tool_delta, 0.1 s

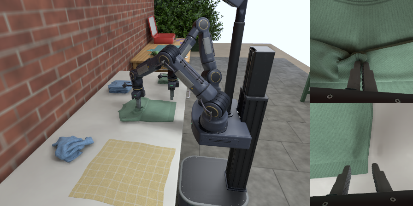R 105 607 1275, 0 100 0, 18 0 98, 38. L -122 627 1182, 1 100 0, 30 0 96, 4. Base. Camera 1457, -1 46 89, 100 3 0

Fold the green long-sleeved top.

R500500500 L501503503500500501499
